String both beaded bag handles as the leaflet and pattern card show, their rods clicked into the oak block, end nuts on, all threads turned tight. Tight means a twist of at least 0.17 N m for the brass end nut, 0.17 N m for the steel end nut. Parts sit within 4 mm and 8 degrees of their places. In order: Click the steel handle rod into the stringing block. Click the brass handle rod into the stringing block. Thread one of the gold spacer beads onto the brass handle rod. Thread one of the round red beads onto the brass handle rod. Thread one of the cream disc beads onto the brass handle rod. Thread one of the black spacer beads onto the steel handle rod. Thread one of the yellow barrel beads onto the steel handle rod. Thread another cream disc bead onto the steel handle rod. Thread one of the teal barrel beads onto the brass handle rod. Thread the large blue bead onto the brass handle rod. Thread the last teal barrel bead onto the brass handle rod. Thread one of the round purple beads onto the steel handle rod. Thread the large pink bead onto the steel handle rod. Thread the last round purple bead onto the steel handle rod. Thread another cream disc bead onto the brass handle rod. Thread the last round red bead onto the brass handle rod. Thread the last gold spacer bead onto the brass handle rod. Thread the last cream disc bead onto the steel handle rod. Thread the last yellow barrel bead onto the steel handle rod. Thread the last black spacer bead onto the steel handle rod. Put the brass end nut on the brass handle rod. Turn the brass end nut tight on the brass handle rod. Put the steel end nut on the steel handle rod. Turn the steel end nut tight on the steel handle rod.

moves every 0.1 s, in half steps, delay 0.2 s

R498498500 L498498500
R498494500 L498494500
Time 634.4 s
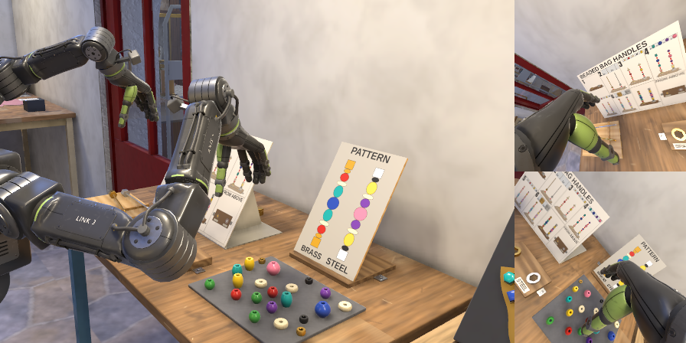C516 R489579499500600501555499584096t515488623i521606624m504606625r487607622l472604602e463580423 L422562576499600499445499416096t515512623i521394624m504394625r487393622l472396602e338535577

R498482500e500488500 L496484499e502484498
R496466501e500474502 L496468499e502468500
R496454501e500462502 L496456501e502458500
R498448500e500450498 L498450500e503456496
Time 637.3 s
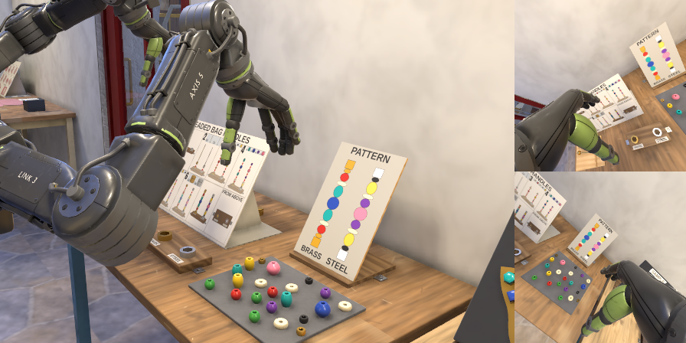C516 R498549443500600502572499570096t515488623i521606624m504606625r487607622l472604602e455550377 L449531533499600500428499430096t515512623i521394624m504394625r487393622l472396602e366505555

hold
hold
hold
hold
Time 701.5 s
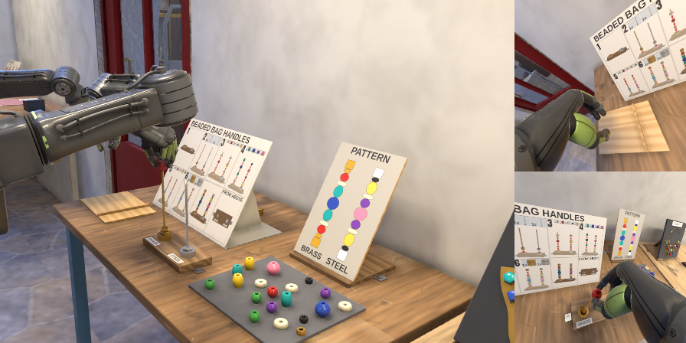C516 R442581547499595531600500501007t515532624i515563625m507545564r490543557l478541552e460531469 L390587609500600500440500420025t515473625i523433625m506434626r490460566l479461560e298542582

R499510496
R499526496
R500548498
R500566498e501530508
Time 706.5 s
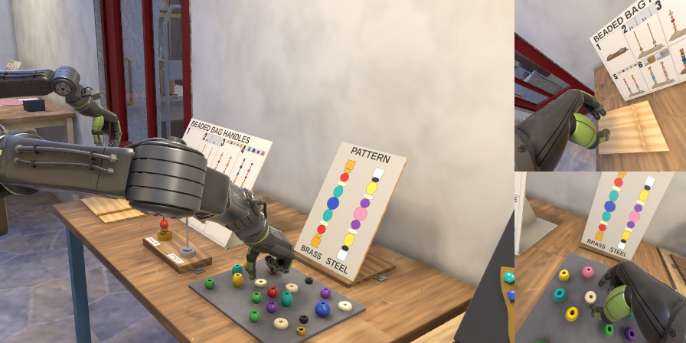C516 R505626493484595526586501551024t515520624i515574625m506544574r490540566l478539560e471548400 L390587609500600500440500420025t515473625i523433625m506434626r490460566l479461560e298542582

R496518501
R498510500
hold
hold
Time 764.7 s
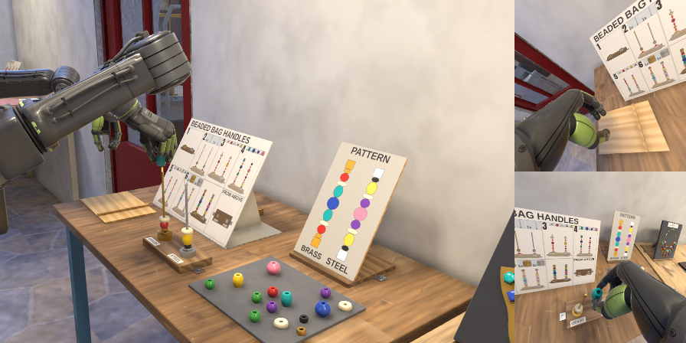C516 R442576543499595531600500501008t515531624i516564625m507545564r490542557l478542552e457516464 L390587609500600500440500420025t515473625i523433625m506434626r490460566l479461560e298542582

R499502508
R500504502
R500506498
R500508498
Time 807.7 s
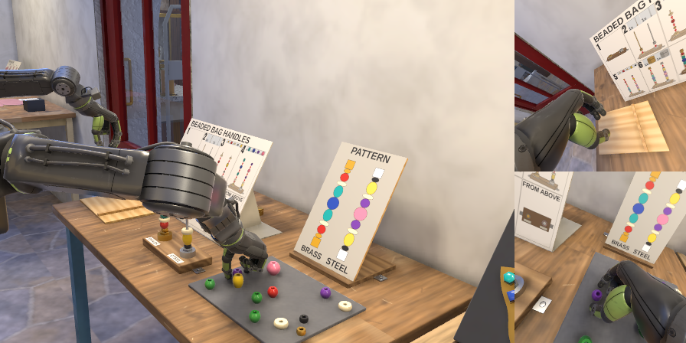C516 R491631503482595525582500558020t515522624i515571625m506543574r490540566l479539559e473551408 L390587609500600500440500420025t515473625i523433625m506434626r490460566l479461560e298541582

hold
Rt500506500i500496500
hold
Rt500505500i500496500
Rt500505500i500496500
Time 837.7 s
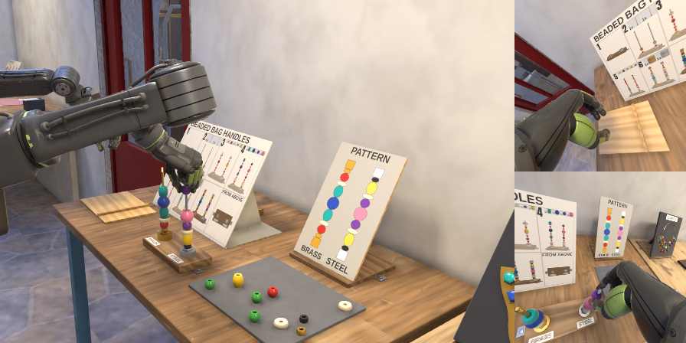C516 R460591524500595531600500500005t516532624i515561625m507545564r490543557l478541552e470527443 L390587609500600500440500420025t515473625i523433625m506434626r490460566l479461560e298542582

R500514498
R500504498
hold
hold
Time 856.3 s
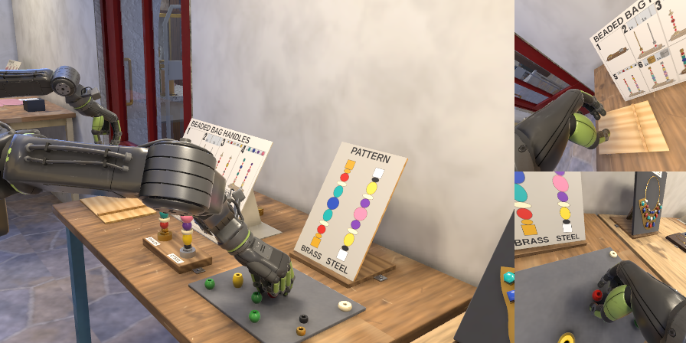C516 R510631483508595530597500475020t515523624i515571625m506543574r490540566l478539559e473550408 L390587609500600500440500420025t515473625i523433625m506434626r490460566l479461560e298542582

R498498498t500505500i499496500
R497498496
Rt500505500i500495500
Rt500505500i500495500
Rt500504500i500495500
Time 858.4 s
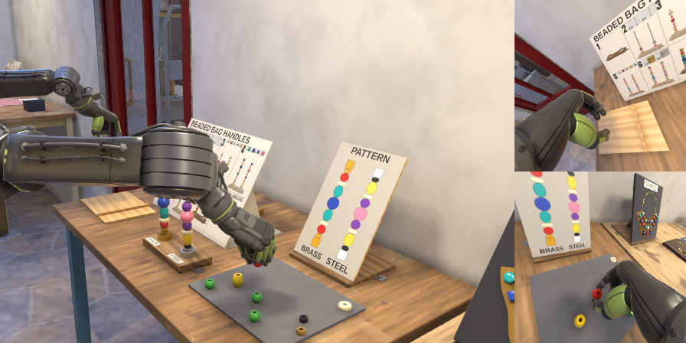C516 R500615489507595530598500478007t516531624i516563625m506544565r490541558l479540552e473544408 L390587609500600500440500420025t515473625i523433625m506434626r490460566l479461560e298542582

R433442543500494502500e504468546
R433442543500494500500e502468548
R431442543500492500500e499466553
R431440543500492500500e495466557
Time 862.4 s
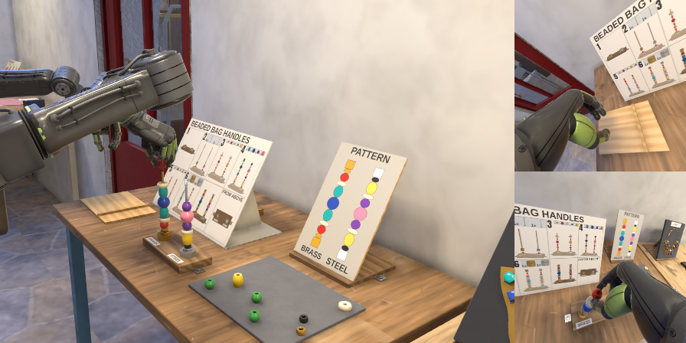C516 R442581547500595531600500500008t516531624i515563626m506544564r490542557l478541552e458524469 L390587609500600500440500420025t515473625i523433625m506434626r490460566l479461560e298542582

hold
R500506498
R500518498
R499528496
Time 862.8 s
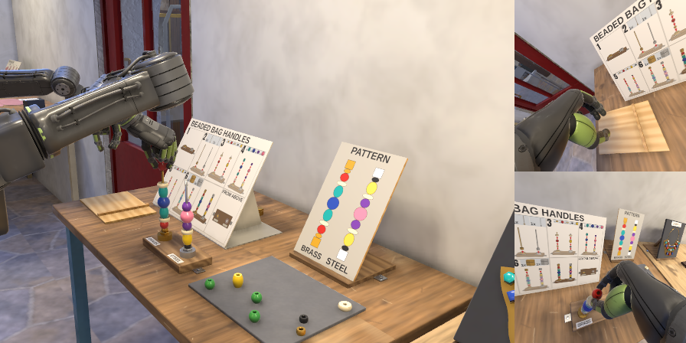C516 R442582547500595531600500500008t516531624i515563626m506544564r490542557l478541552e458524469 L390587609500600500440500420025t515473625i523433625m506434626r490460566l479461560e298542582

R499532496e501512506
R500524498
R500512498
R499504496t500505498i501493498l500500501
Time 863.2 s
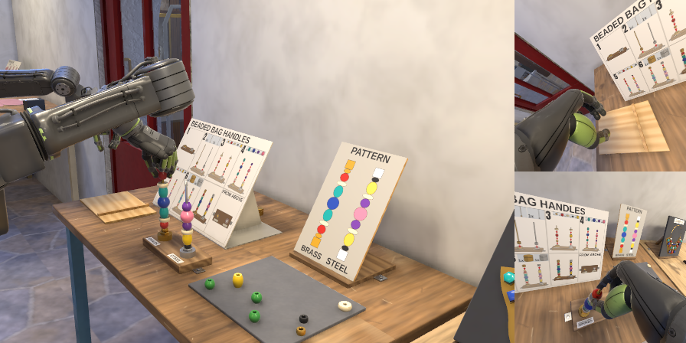C516 R442589548500595531600500500008t516531624i515563626m506544564r490542557l478541552e458527471 L390587609500600500440500420025t515473625i523433625m506434626r490460566l479461560e298541582

R499500496
hold
hold
Rt500505499i501496499
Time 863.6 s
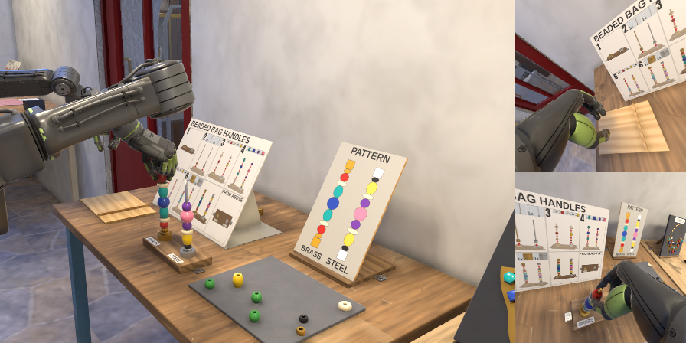C516 R442589547500595531600500500008t515530624i515563625m506544564r490543557l478541552e458528471 L390587609500600500440500420025t515473625i523433625m506434626r490460566l479461560e298541582

R499496496t500502500i500499500
R501494492t500499500i500501500
R502490484t500497500i499503500
R510486472t500495500i500505500
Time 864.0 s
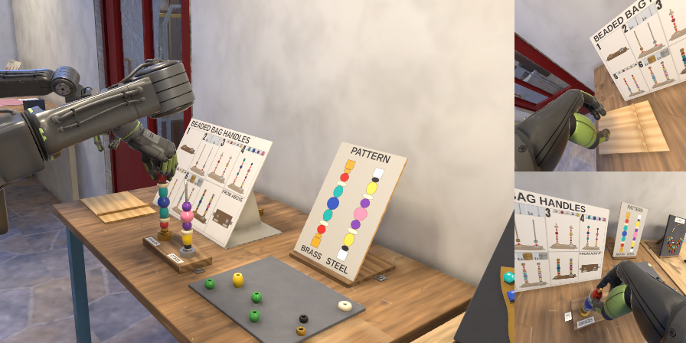C516 R442589547500595531600500501009t515530624i515564626m506545564r490543557l478541552e458528471 L390587609500600500440500420025t515473625i523433625m506434626r490460566l479461560e298541582

R524484467t500494500i500506500m500500502r500500502l501498502
R550488465m500497505r500497504l501499504
R576494468m500499507r500497504e531500441
R593498472m500500506r500499503l500500502e530500436
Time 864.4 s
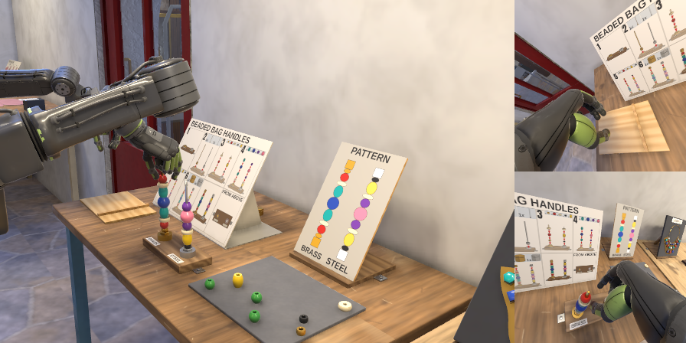C516 R446587542500595531600500501017t515524624i515569625m506544566r490542559l478540553e461526466 L389587609500600500440500420025t515473625i523433625m506434626r490460566l479461560e298541582

R599500469m500500502r500500502l500500502
R590504460m500500502r500500502
R580512447m500500502r500500502l500500502
R565520431r500500502e521514418
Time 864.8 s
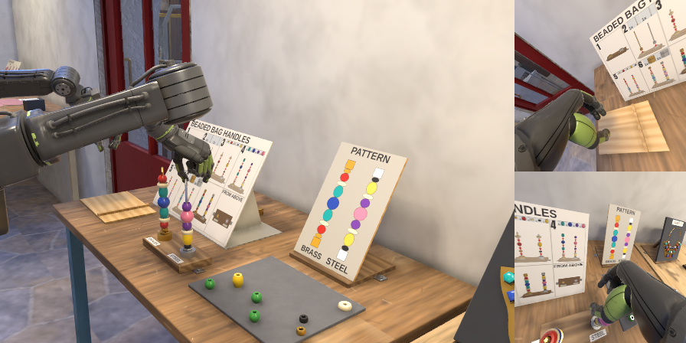C516 R468587534500595531600500501019t515523624i515571625m506543572r490540563l478540557e469528448 L390587609500600500440500420025t515473625i523433625m506434626r490460566l479461560e298542582

R553526416r500500502e517514413
R549528411r500500502l501500501e512518408
R547530411
R547530411500500502500l501499501
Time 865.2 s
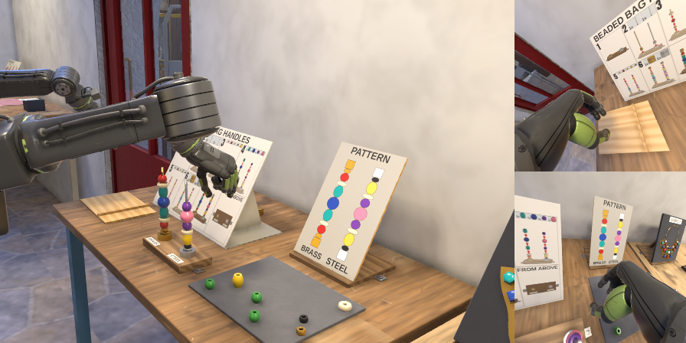C516 R480592520500595531600500501019t515523624i515571625m506543574r490540565l478540559e473531434 L390587609500600500440500420025t515473625i523433625m506434626r490460566l479461560e297542582

R547530411
R548530409e486524409
R547530411e480522412
R547530411e475524415
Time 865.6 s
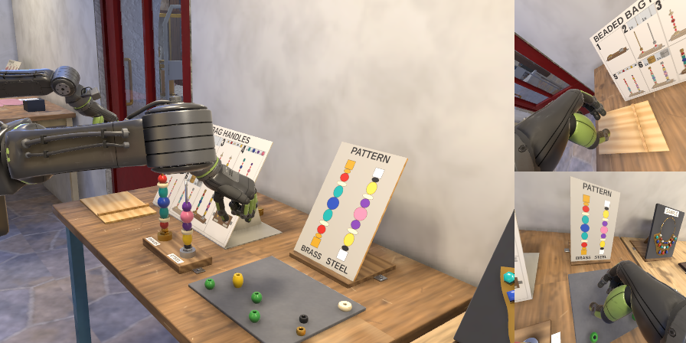C516 R491599500499595531600500501019t515523624i515571625m506543574r490540566l479539560e473537412 L390587609500600500440500420025t515473625i523433625m506434626r490460566l479461560e297542582

R547530411
R547528411
R547530411
R547530411
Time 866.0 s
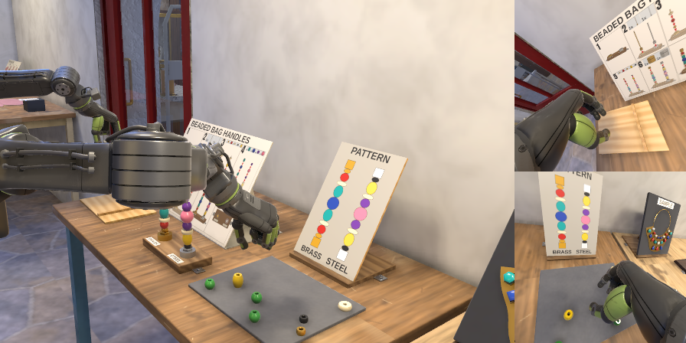C516 R502606481500595531600500501019t515523624i515571625m506543574r490540566l479539560e467542393 L390587609500600500440500420025t515473625i523433625m506434626r490460566l479461560e298542582

R547530411e462516444
R547528413
R545528415
R538532424
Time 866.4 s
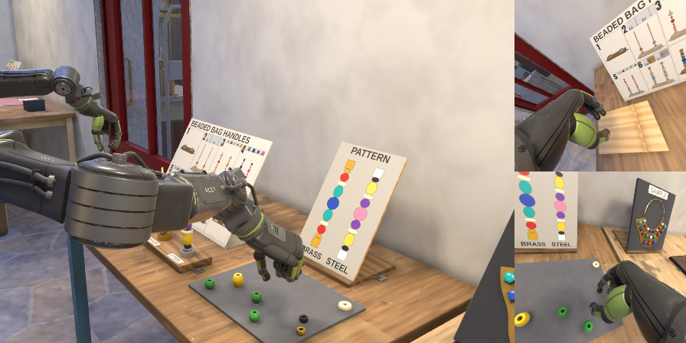C516 R513613461499595531600500501019t515523624i515571625m506543574r490540566l479539560e459548379 L390587609500600500440500420025t515473625i523433625m506434626r490460566l479461560e298542582

R532532439502500498500
R520526465
R506518487
hold
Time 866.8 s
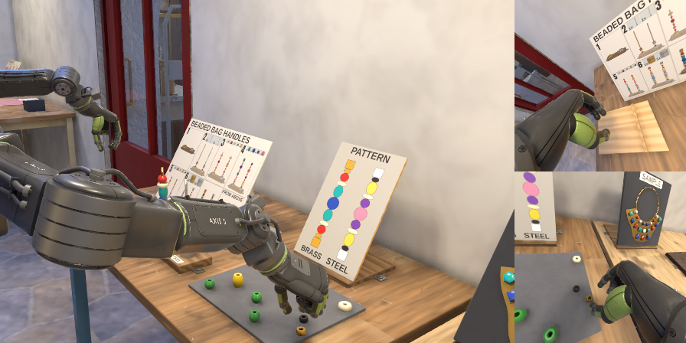C516 R522621446500595531600500501019t515523624i515571625m506543574r490540566l479539560e454551372 L390587608500600500440500420025t515473625i523433625m506434626r490460566l479461560e298542582

R498500500
hold
hold
hold
hold
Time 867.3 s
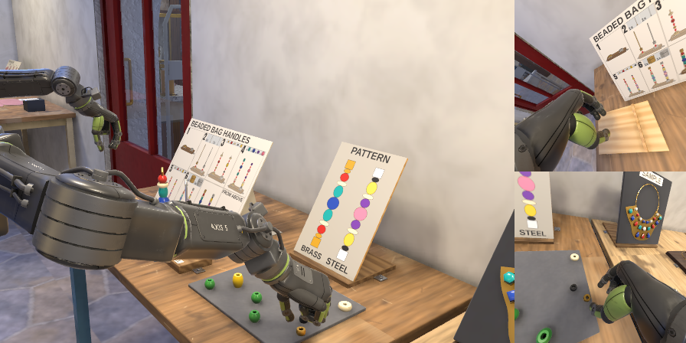C516 R522623445500595531600500501019t515523624i515571625m506543574r490540566l479539560e454551372 L390587609500600500440500420025t515473625i523433625m506434626r490460566l479461560e298542582

R498496500
R496496503
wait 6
R498502502t500502500i500497500
R499510508t501506499i501493498m500501498r500501498l500500498
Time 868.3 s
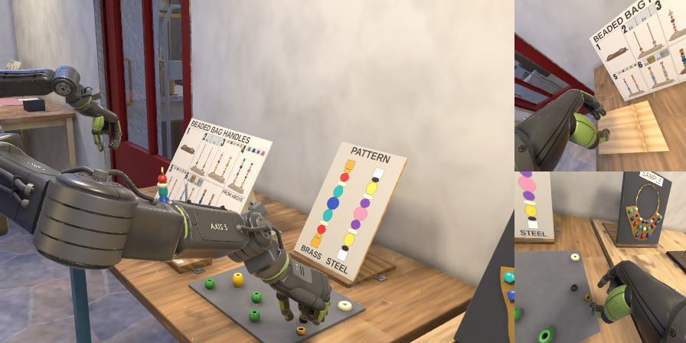C516 R522623446500595531600500501019t515523624i515571625m506543574r490540566l479539560e454551373 L390587609500600500440500420025t515473625i523433625m506434626r490460566l479461560e298542582

R498520512t500501500i500498500m500501501r500501500l500500499
R498528516t500505499i500495499m500500499r500500498l500500499
R498530512t500499500i500501500m500500501r500500501l500500501
R497526504t500498501i500502501m500500501
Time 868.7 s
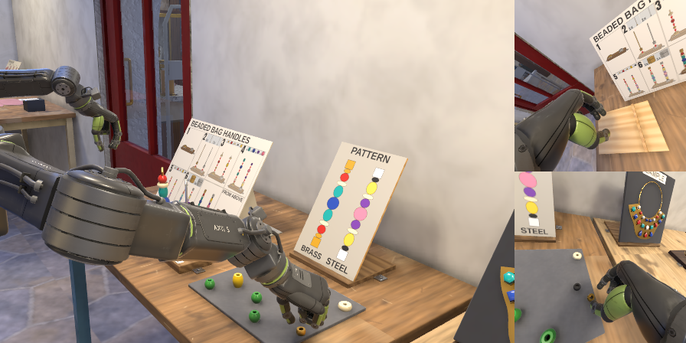C516 R522626448500595531600500501014t515526624i516567625m506544573r490541565l479539559e456550375 L390587609500600500440500420025t515473625i523433625m506434626r490460566l479461560e298542582

R498516500i499504501r500500501
R498506500
hold
hold
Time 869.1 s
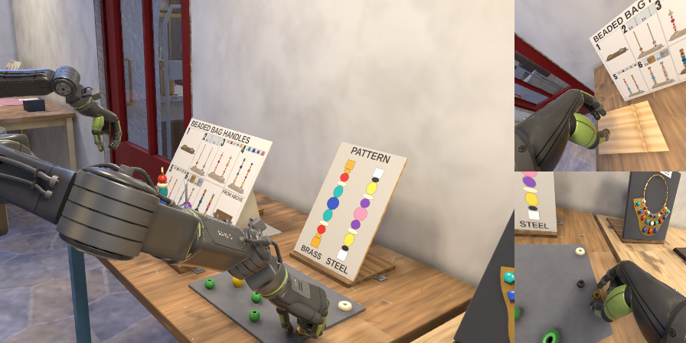C516 R522632449500595531600500501016t515525624i515569626m507544574r490540566l479539559e458551378 L390587609500600500440500420025t515473625i523433625m506434626r490460566l479461560e298542582

hold
Rt499505500i500495500
R498498500
R498500500t500506500i501494500
R500504500t500506500i501494500
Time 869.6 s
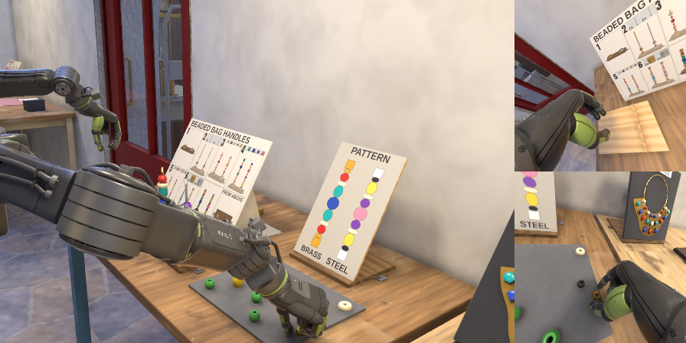C516 R522631449500595531600500501012t515527625i515566626m507544574r490540566l479539559e459551378 L390587609500600500440500420025t515473625i523433625m506434626r490460566l479461560e298542582

Ri500494500
Rt500506500i500494500
Rt500507500i500494500
Rt500505499i500496499
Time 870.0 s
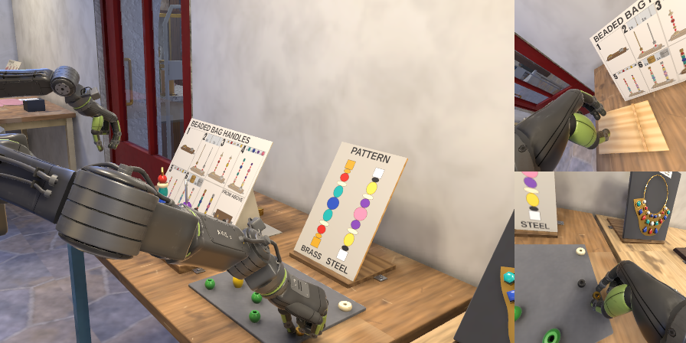C516 R522631450500595531600500501007t515530625i516560626m507544574r490540566l479539559e459551378 L389587609500600500440500420025t515473625i523433625m506434626r490460566l479461560e298542582

Rt501506498i501496498m500500498r500500498l500500498
Rm500500497r500500497
Rm500500497r500500497l501500497
Rm500500497r500500497l501501498
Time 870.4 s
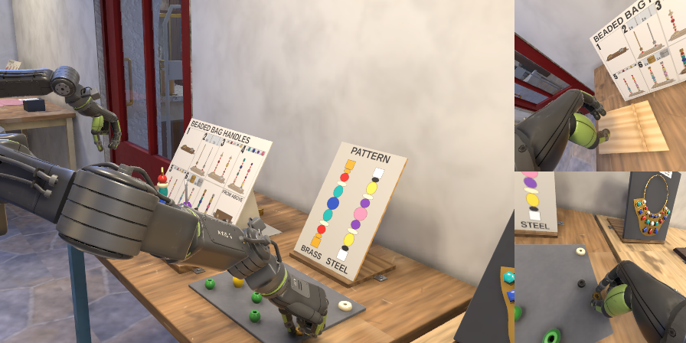C516 R522631450500595531600500501006t515530625i516558626m507544573r490540565l478539558e459551378 L390587609500600500440500420025t515473625i523433625m506434626r490460566l479461560e298542582

hold
R500498498i500497499r500501499
R500492498
R500484500t499505499
R498478500t499504499
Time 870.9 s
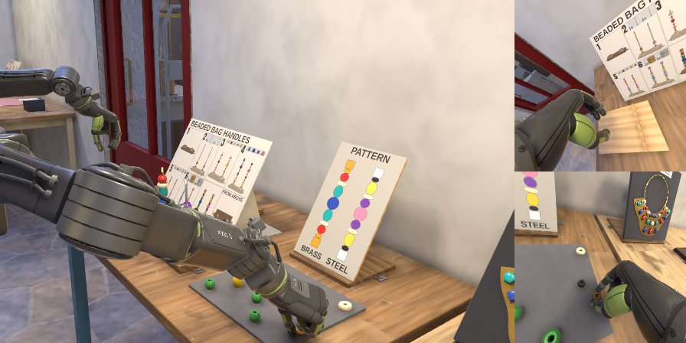C516 R522631450500595531600500501005t516531625i516558625m507544570r490541562l479540556e459551378 L390587609500600500440500420025t515473625i523433625m506434626r490460566l479461560e298542582

hold
R498492500r500500501
Rt500504499m500500501l500500501
Ri500497499
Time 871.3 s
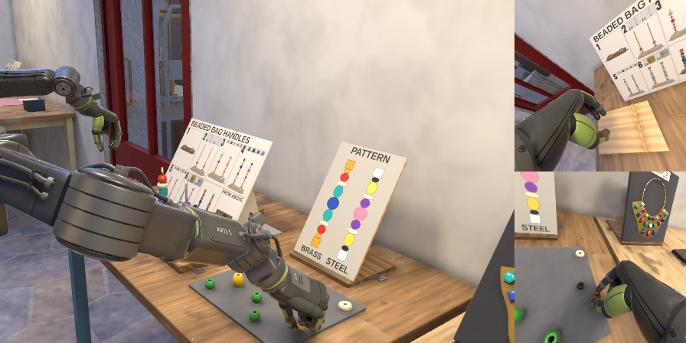C516 R522629449500595531600500501005t515531625i516559626m507544570r490541562l479540556e458550377 L390587609500600500440500420025t515473625i523433625m506434626r490460566l479461560e298542582

hold
R498488498
R496480501
R483468512
R469458526
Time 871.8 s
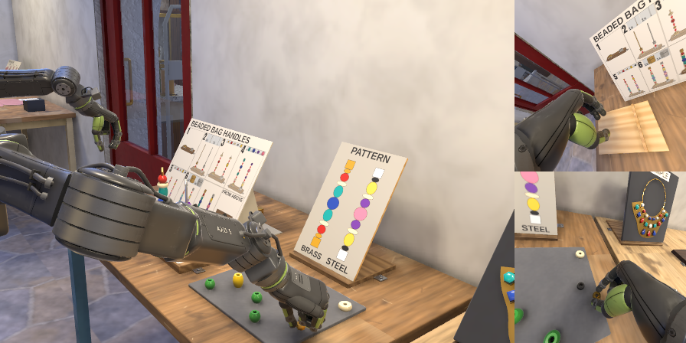C516 R522628450500595531600500501005t515531625i516559626m507544571r490541563l479540557e457550376 L390587609500600500440500420025t515473625i523433625m506434626r490460566l479461560e298542582

R451456545
R437458561
R428460568
R426460568
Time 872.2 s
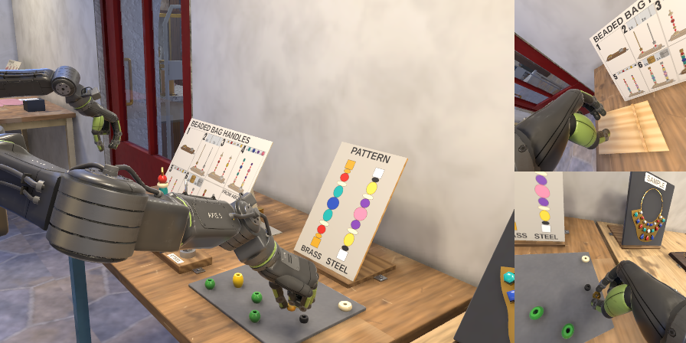C516 R516620455500595531600500501005t515531625i516559626m507544571r490541563l479540557e457550375 L390587609500600500440500420025t515473625i523433625m506434626r490460566l479461560e298542582

R426462566
R428462566e530482546
R426462568498500502500e536476556
R426460568e537474564
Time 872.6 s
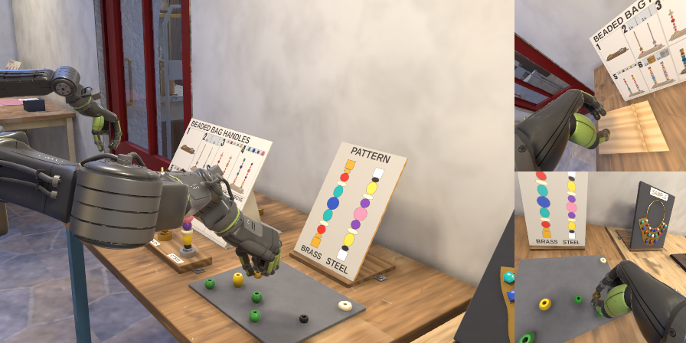C516 R500612470501595531600499500005t515531625i516559626m507544571r490541563l479540557e461548381 L390587609500600500440500420025t515473625i523433625m506434626r490460566l479461560e298542582

R426462566e534474574
R428460566e531472583
R428460566e528468587
R428460566
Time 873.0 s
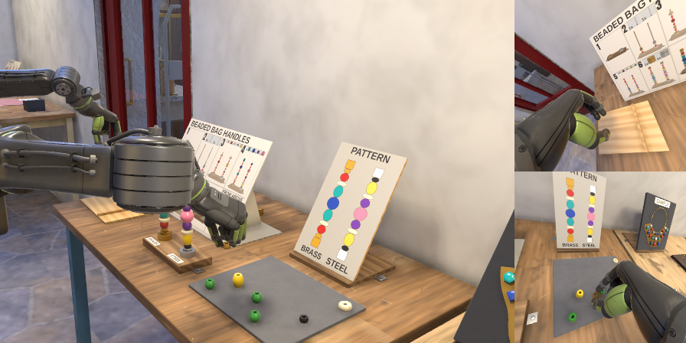C516 R484603485500595531600500500005t515531625i516559626m507544571r490541563l479540557e469543396 L390587609500600500440500420025t515473625i523433625m506434626r490460566l479461560e298542582

R428460566
R428462566
R430462568e498466607
R430462568e488464608
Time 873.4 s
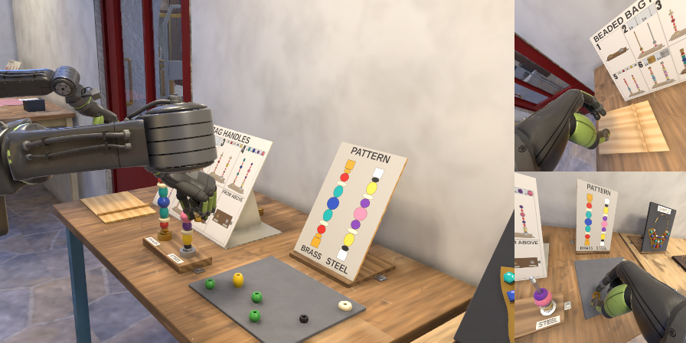C516 R468595500500595531600500500005t515531625i516559626m507544571r490541563l479540557e473536417 L390587609500600500440500420025t515473625i523433625m506434626r490460566l479461560e298542582

R437460573e481468603
R446460578e473474600
R456462582e468478593
R463464586e463482588
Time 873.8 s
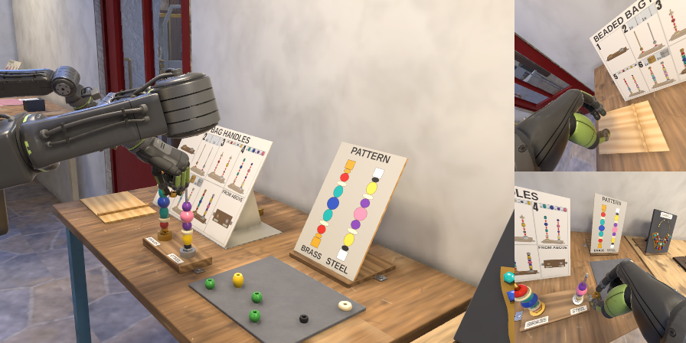C516 R453586516500595531600500500005t515531625i516559626m507544571r490541563l479540557e471529440 L390587609500600500440500420025t515473625i523433625m506434626r490460566l479461560e298542582

R470470581e464490577
R477478570e466492563
R486488546
R495494525
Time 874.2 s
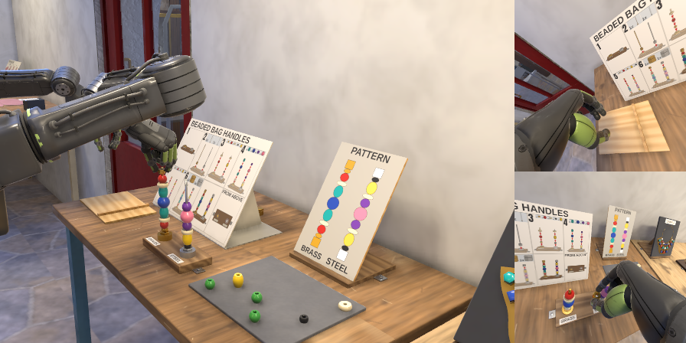C516 R444579536499595530600501500005t515531625i516559626m507544571r490541563l479540557e464525460 L389587609500600500440500420025t515473625i523433625m506434626r490460566l479461560e298542582

R499498508
hold
R499498496502500498500
hold
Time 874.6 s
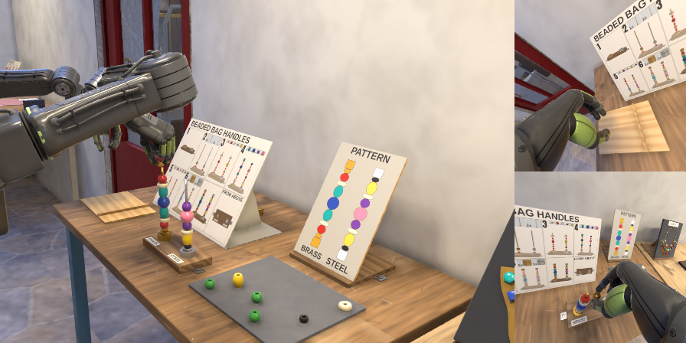C516 R442578543499595531600501500005t515531625i516559626m507544571r490541563l479540557e460524466 L390587609500600500440500420025t515473625i523433625m506434626r490460566l479461560e298542582

hold
hold
hold
R501498496
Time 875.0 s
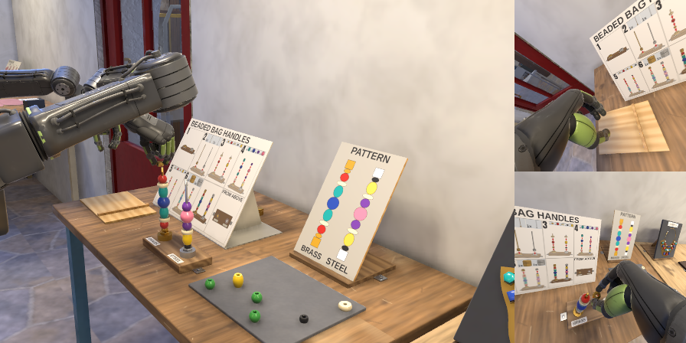C516 R442578543500595531600500500005t515531625i516559626m507544571r490541563l479540557e460524466 L390587609500600500440500420025t515473625i523433625m506434626r490460566l479461560e298542582

R503498494
hold
hold
hold
R499498508
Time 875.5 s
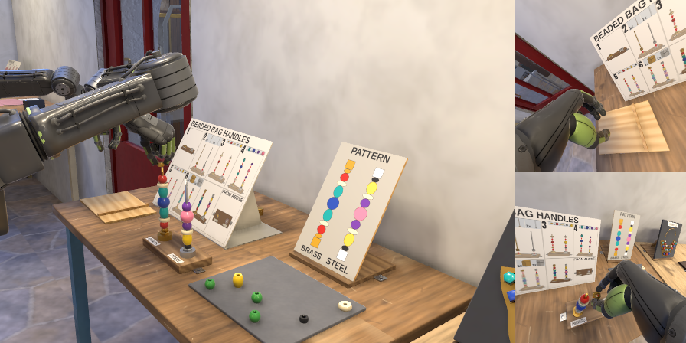C516 R442578543500595531600500500005t515531625i516559626m507544571r490541563l479540557e460524465 L390587609500600500440500420025t515473625i523433625m506434626r490460566l479461560e298542582

R500498518
R500500518
R500500514
R499502506
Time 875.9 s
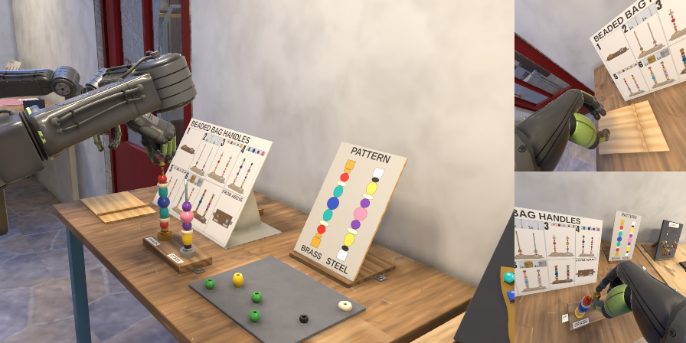C516 R442578545500595531600500500005t515531625i516559626m507544571r490541563l479540557e460524467 L390587609500600500440500420025t515473625i523433625m506434626r490460566l479461560e298542582

R500504500
R500508498
R500510498
R500510498
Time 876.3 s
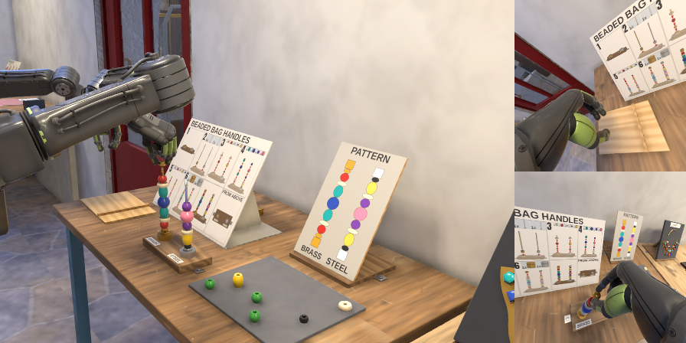C516 R442579547500595531600500500005t515531625i516559626m507544571r490541563l479540557e459525469 L390587609500600500440500420025t515473625i523433625m506434626r490460566l479461560e298542582

R499508496
R499504496
hold
hold
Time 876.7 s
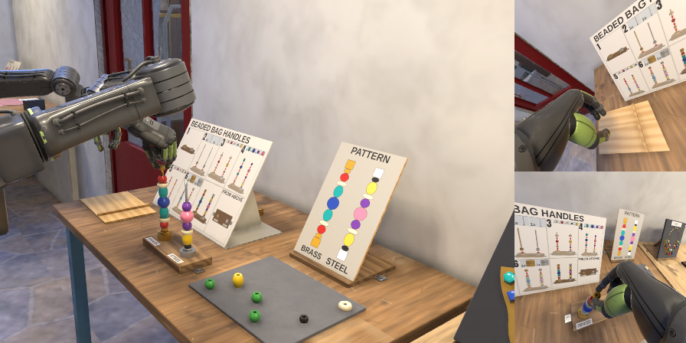C516 R442582547500595531600500500005t515531625i516559626m507544571r490541563l479540557e459527469 L390587609500600500440500420025t515473625i523433625m506434626r490460566l479461560e298542582

R502500498
R500504498
R499508496
R499512496
R499510496
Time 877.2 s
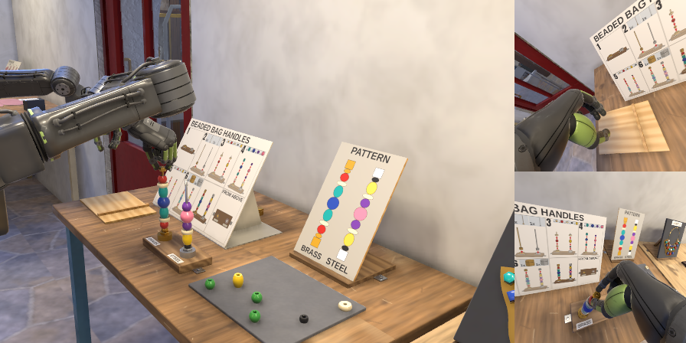C516 R442583547500595531600500500005t515531625i516559626m507544571r490541563l479540557e459527469 L390587609500600500440500420025t515473625i523433625m506434626r490460566l479461560e298542582

R500506498
hold
hold
hold
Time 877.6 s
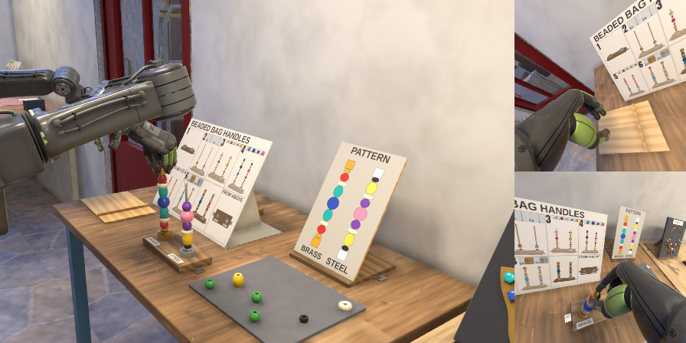C516 R442585547500595531600500500005t515531625i516559626m507544571r490541563l479540557e459529470 L390587609500600500440500420025t515473625i523433625m506434626r490460566l479461560e298542582

Rt500502500i500498500
R499496496t500501500i500499500
R501494490t500498500i500502500
R502492484t500496500i500504500
R509488475t500490500i499511500m500500501r500500501l500500501
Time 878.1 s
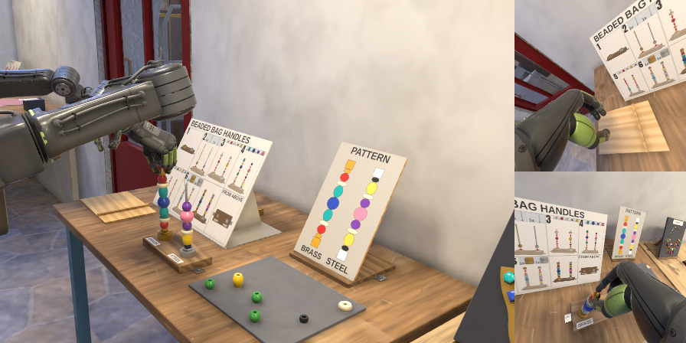C516 R442585547500595531600500500006t515531625i516560626m507544571r490541563l479540557e459529470 L390587609500600500440500420025t515473625i523433625m506434626r490460566l479461560e298542582

R522486465t500489500i499513500m500500502r500500502
R547490461t500493499l500500502e524492452
R572496464m500500502r500500502e529498442
R588500466r500499501e532506433
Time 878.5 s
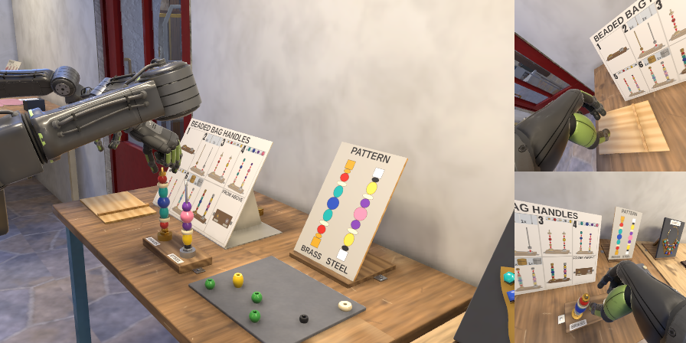C516 R446583542500595531600500500021t515521625i515571626m507544572r490541564l479540558e462528465 L389587609500600500440500420025t515473625i523433625m506434626r490460566l479461560e298542582

R594506463r500499501l500499501e531512429
R589512456e527516430
R584520449500500500500e525520426
R577526439e520522425
